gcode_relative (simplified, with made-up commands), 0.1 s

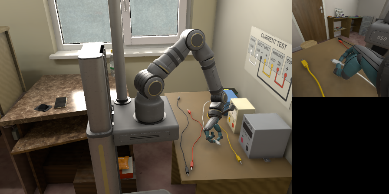R 336 -120 24, 20 -63 -75, -95 -30 0, 4, tips 15 27 90, 15 48 91, 6 37 54. Base. Camera -45 -901 693, 9 88 -47, 99 -11 -3

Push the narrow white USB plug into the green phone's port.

G91 G1 X0.1 Y-0.2 Z0.8 A0.0 B0.0 C0.0 S0.5
